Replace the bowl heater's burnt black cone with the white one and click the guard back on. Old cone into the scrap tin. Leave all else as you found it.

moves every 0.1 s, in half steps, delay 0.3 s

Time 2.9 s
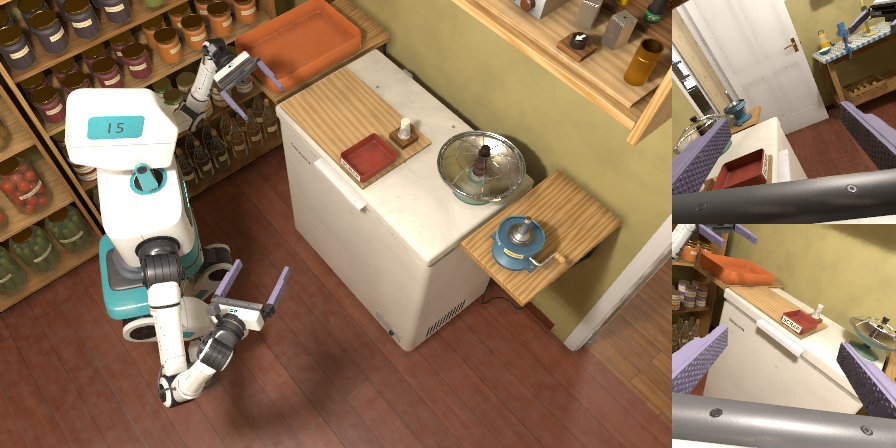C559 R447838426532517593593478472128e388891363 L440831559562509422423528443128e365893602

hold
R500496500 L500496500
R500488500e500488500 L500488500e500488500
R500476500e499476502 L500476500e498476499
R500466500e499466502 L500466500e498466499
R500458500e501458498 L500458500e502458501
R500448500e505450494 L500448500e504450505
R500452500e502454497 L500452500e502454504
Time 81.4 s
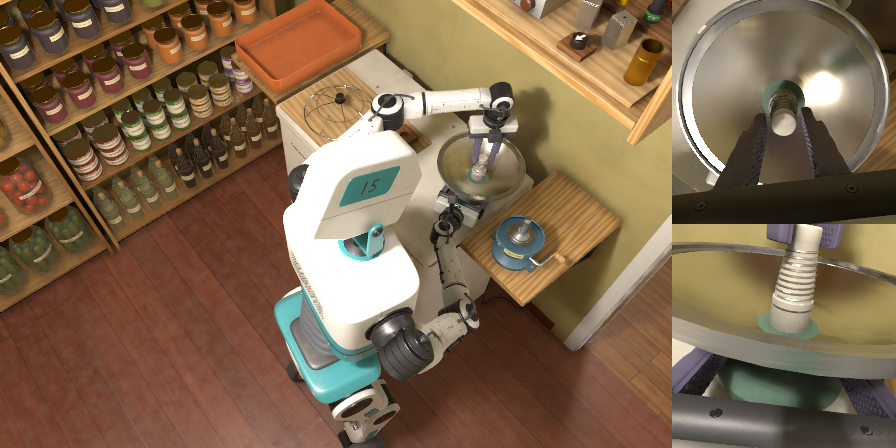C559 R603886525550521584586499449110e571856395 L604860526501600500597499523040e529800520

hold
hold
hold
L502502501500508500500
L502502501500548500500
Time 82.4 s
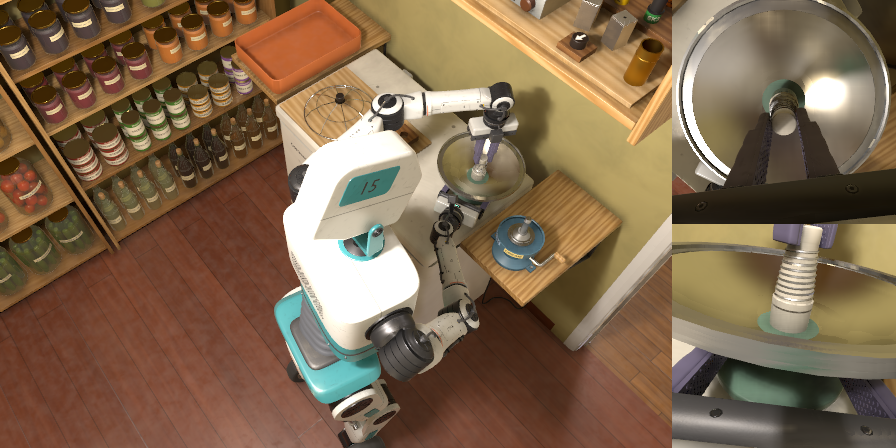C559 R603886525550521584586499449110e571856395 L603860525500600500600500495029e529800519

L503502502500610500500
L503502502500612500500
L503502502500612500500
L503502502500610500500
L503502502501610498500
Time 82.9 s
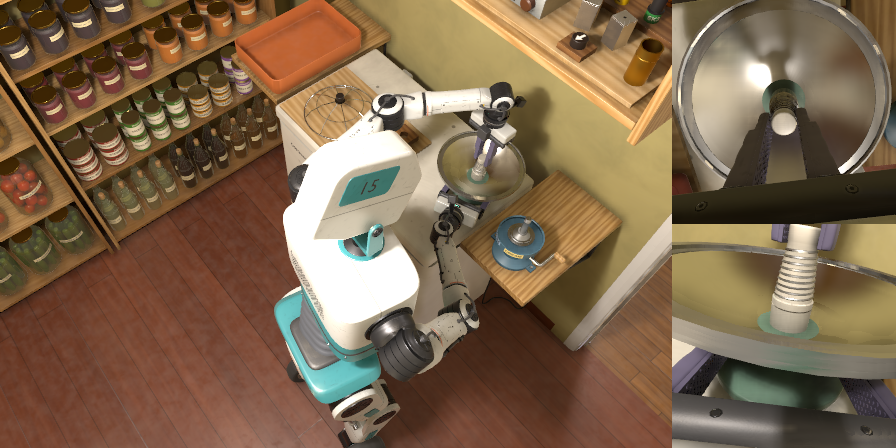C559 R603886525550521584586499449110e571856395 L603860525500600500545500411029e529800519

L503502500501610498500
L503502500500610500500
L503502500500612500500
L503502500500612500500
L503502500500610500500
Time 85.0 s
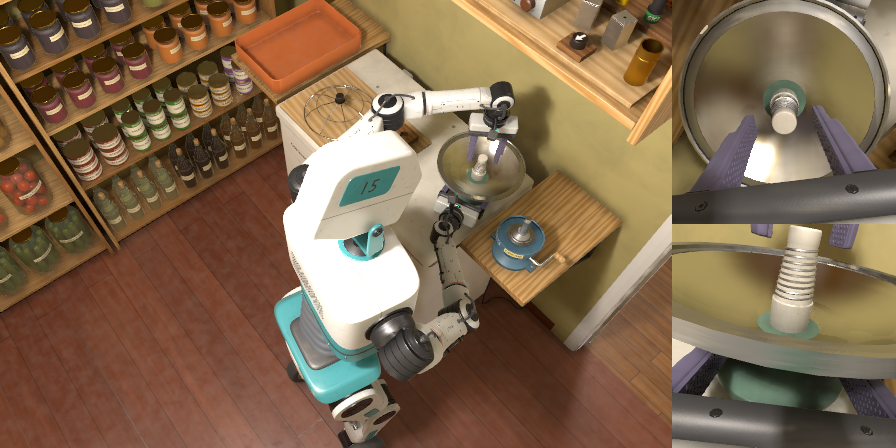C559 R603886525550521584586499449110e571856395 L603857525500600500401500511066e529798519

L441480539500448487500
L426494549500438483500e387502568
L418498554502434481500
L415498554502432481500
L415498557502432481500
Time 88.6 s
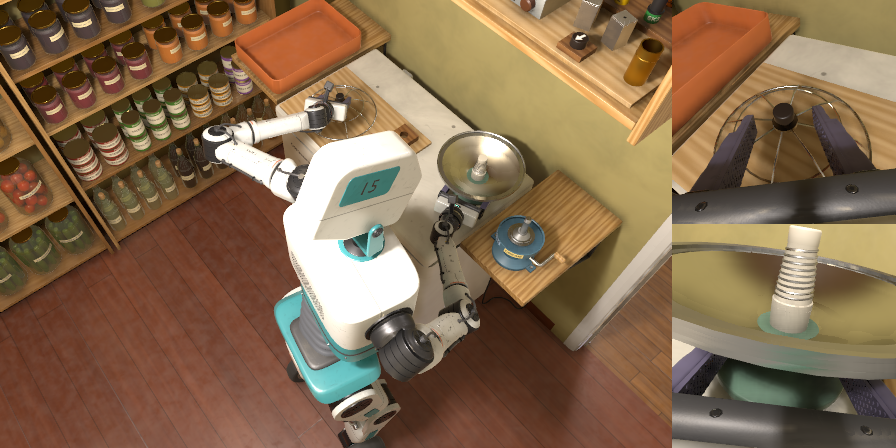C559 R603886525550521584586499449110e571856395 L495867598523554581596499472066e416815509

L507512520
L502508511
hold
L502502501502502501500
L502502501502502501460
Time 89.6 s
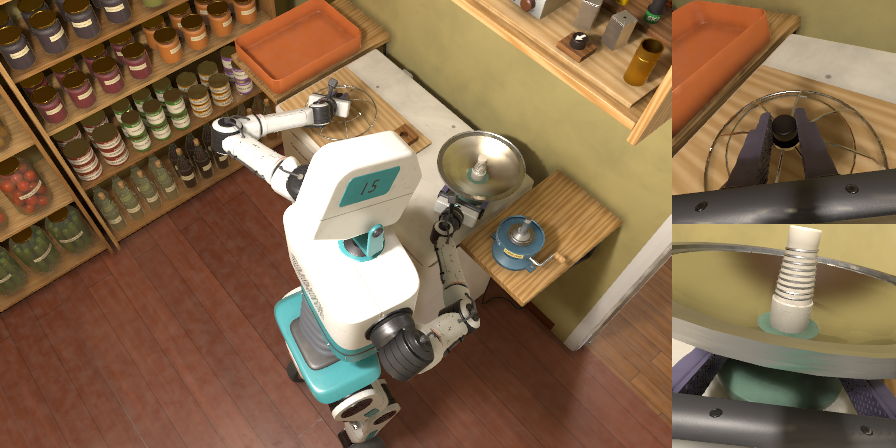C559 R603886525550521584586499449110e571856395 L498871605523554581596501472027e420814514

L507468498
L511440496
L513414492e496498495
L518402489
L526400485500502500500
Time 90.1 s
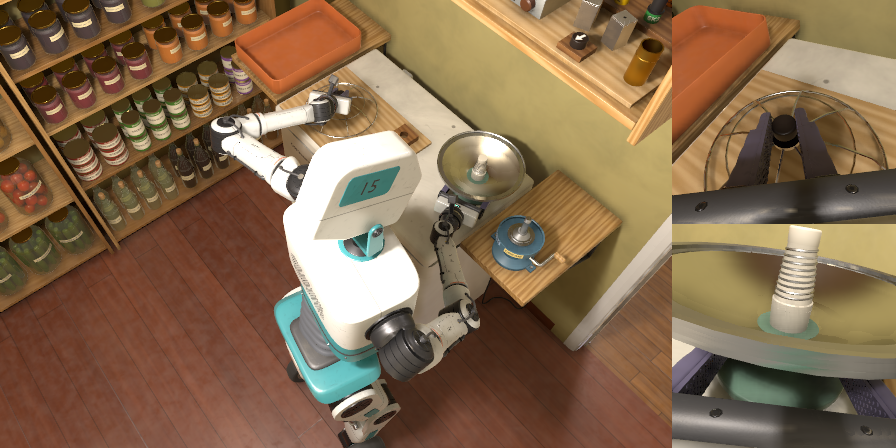C559 R603886525550521584586499449110e571856395 L499864604524554580596500471027e419813513

L545410473500506500500
L563426459500510500500
L578452449501516498500e524494525
L589474441501520498500e530498527
L594490438500520500500
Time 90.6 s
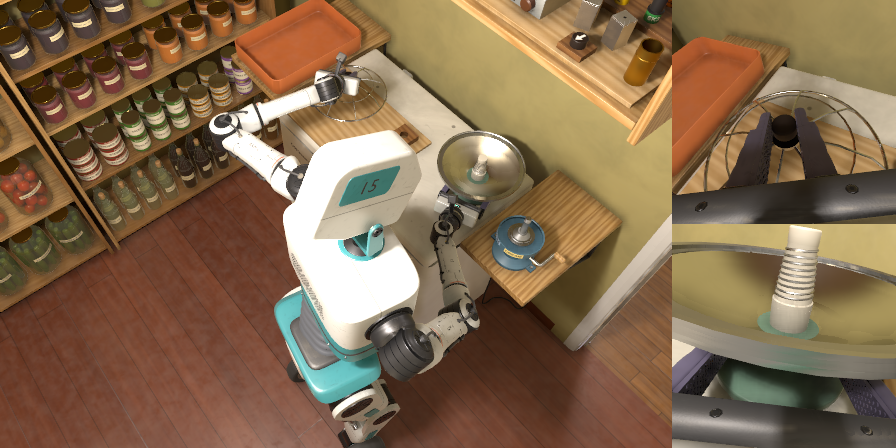C559 R603886525550521584586499449110e571856395 L508839597527555579595501468027e422811516

L595496436500520500500
L593502435500522500500
L593500435500522500500
L593500435498522499500
L593500435498522499500
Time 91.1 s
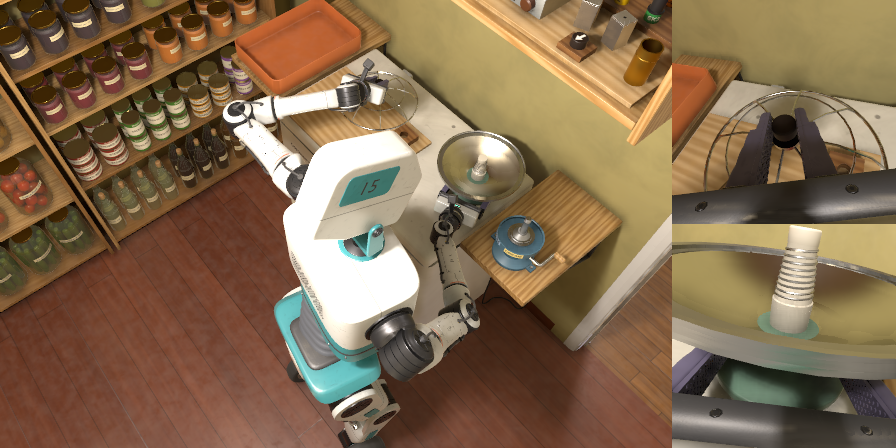C559 R603886525550521584586499449110e571856395 L534835580541555573587501450027e431808525

L593500435500522500500
L593498435500522500500
L593498435500522500500
L592498434500522500500
L592498434500520500500e578478519
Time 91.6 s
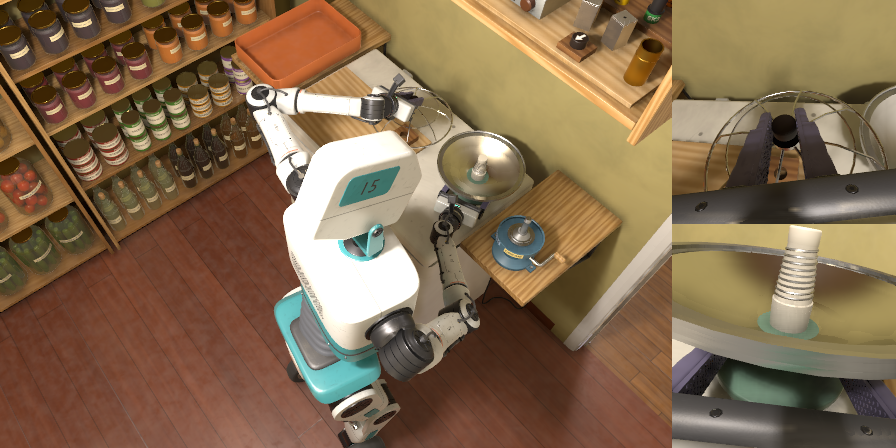C559 R603886525550521584586499449110e571856395 L559835562555555563575500433027e449802534

L592500434498520499500e580472513
L592498434498522499500e580478507
L590498432500522500500
L590500432500522500500
L589504434500522500500
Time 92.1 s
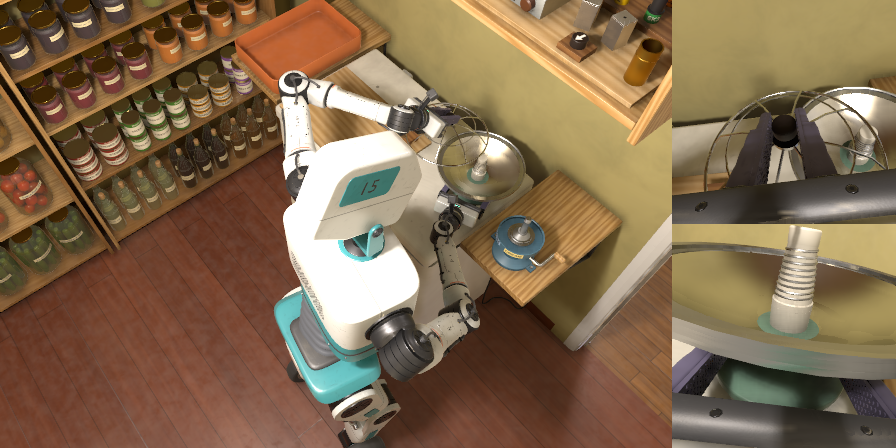C559 R603886525550521584586499449110e571856395 L585834543567555550560500420027e471796539

L572526447500518500500
L550546463500512497500e548510493
L526550482500506497500e521514498
L508540496e508510499
L500524503e503508500
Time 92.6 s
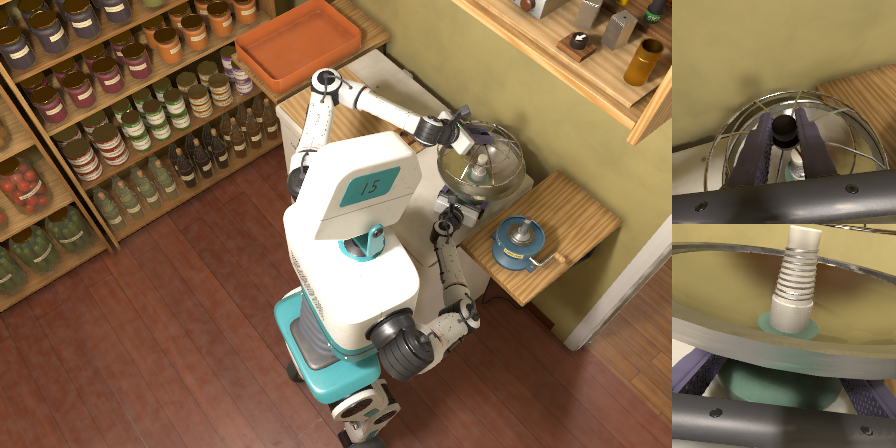C559 R603886525550521584586499449110e571856395 L606839527574555538546500411027e490796538

hold
L499500502
hold
hold
hold
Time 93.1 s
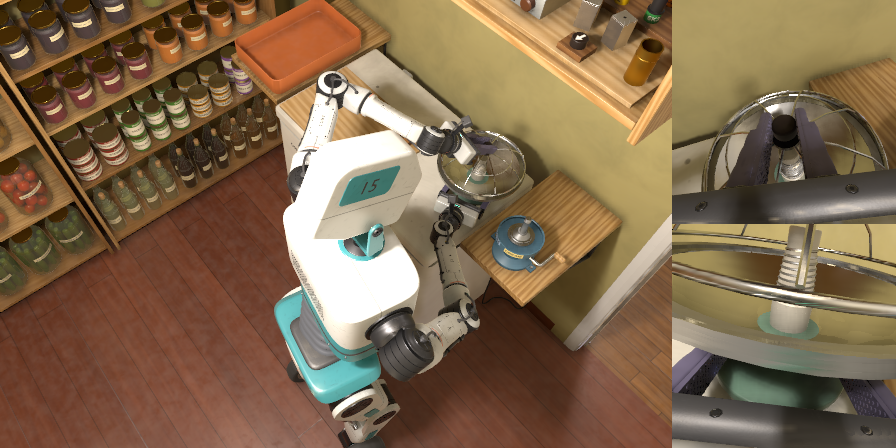C559 R603886525550521584586499449110e571856395 L607844527575555538545500411027e491798538

L499512504
L498522506
L498528503
L499528502
L500534503499500502500
L499544504
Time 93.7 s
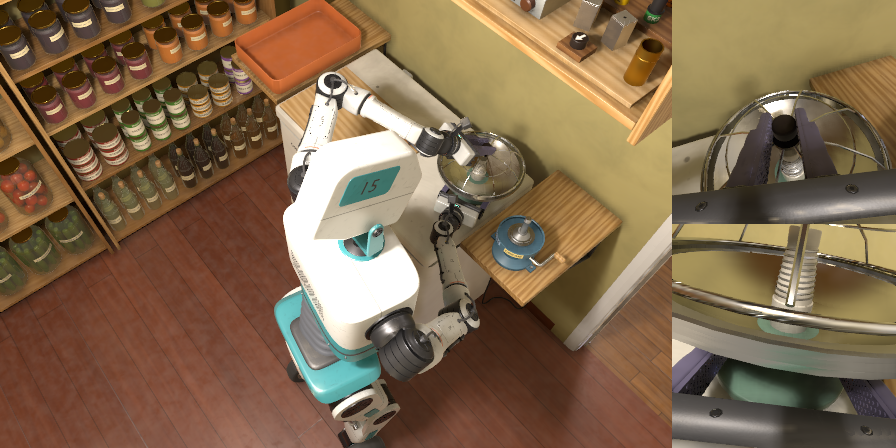C559 R603886525550521584586499449110e571856395 L606847527575555537545500411027e491800538

L499554504
L499562504
L501562506
hold
hold
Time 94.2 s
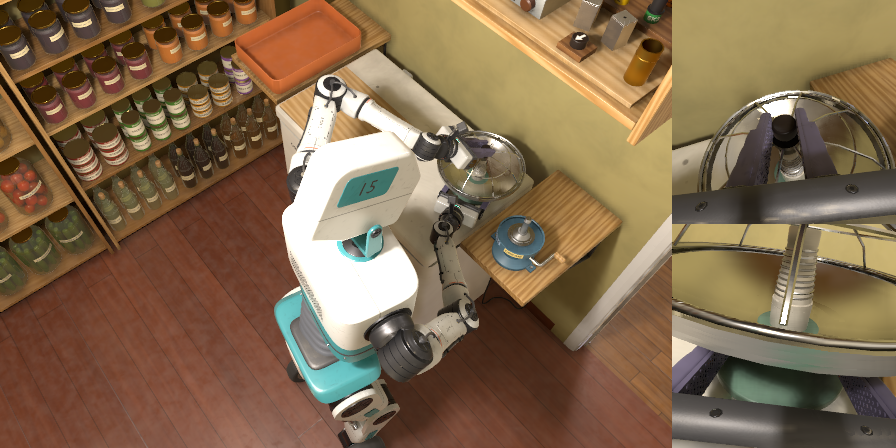C559 R603886525550521584586499449110e571856395 L606848527577550539545500410027e491802538

L501542506
L501526506
L501512506e504484498
L502498504
L502496504
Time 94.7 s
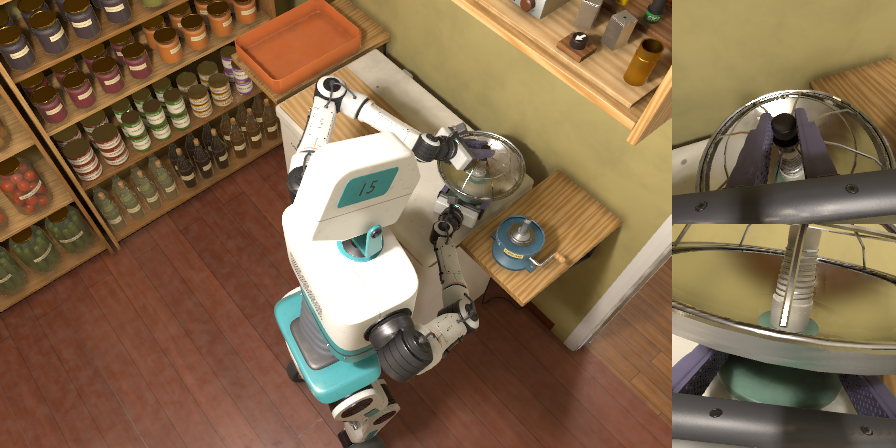C559 R603886525550521584586499449110e571856395 L606849527577552538544500410027e491802538

L502494504
hold
hold
R501506498 L502498504500500500540
R501494496 L501500506500500500540
R492484484 L501502506500500500540
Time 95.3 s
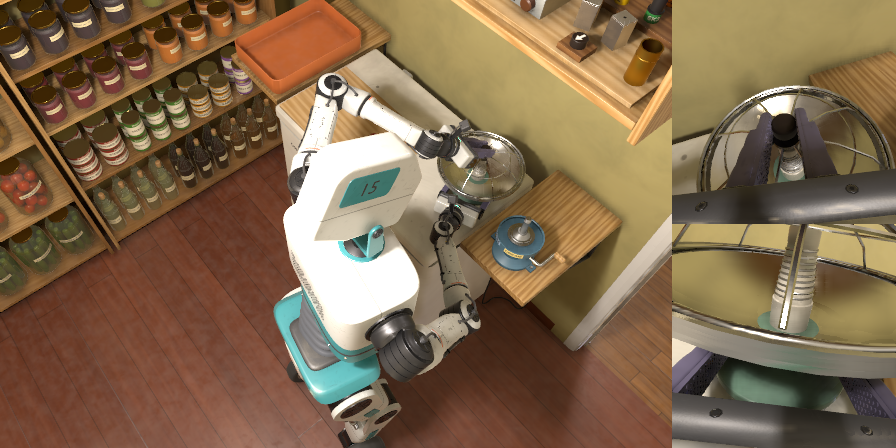C559 R603886525550521584586499449110e571857395 L606849527575555537544500410027e491800538

R479480467 L500502500500500500533
R468486446 L490492493
R460490433 L480480487
R455492429 L463464483
R455492429 L451452476
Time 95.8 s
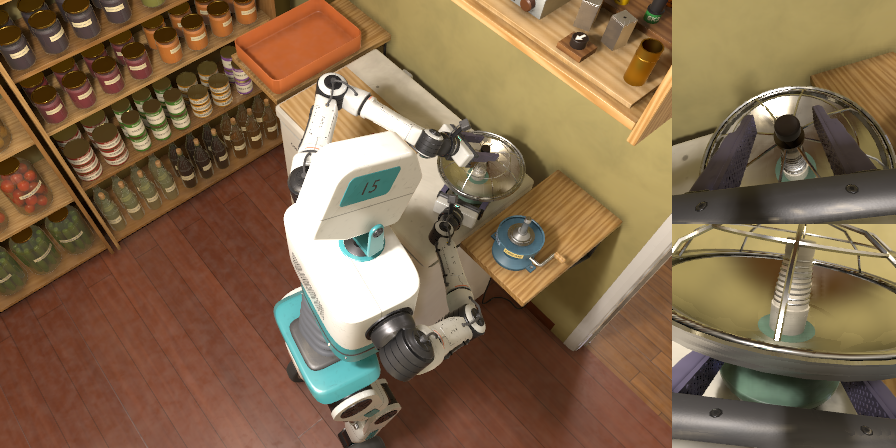C559 R600883520550523584586500449110e576858387 L606849527575555537545500411067e491800538

R458492429 L448446473
R460492433 L449448475
R468494449 L460460480e472478501
R479496467 L474474488e482486501
R489498484 L489488494e492494501
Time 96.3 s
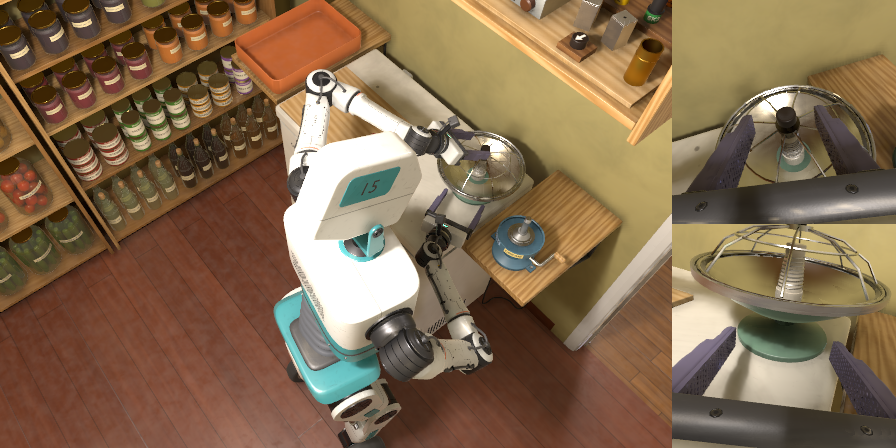C559 R588881500549523584586500449110e578864370 L595837521575555537545500410070e481796539

L496498499
R500500500 L500500500
hold
hold
hold
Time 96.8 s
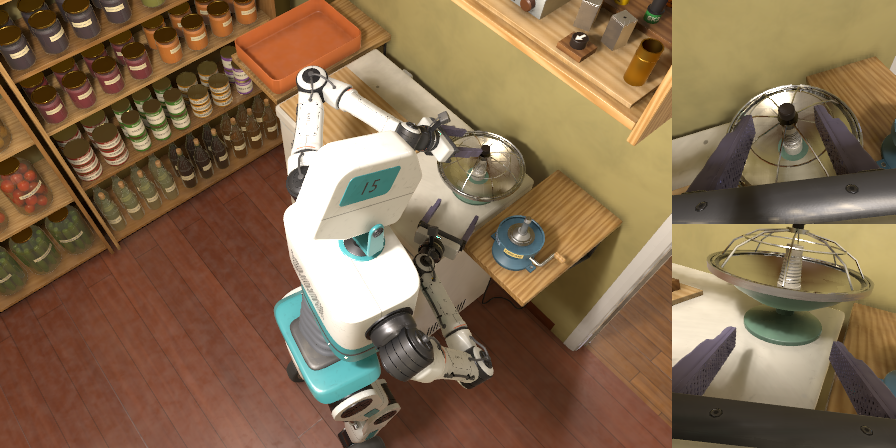C559 R584880494550523584586500449110e577865367 L590832519575555537545500411070e479794539

hold
L498500499
hold
hold
hold
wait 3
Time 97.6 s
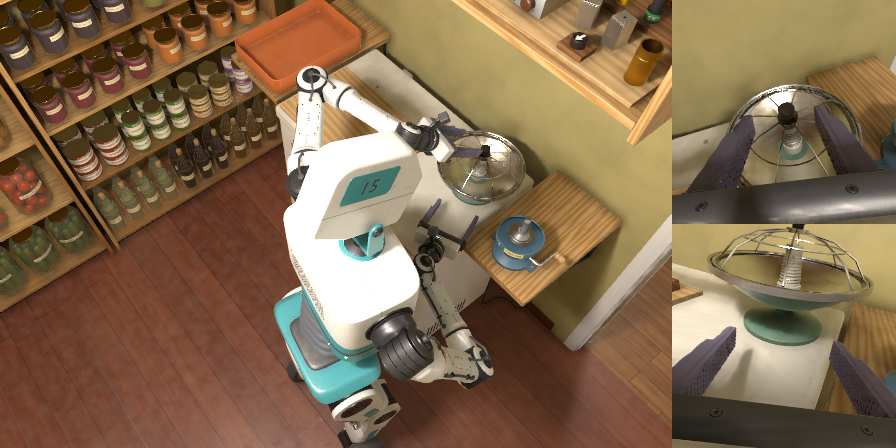C559 R584880494550523584586500449110e577865367 L589831519575555537545500411070e479794539

hold
hold
hold
hold
hold
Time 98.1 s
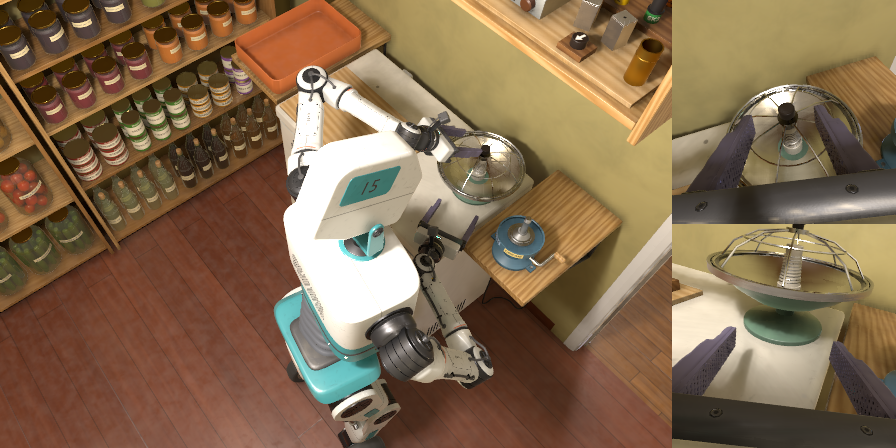C559 R584880494550523584586500449110e577865367 L589831519575555537545500411070e479794539

done
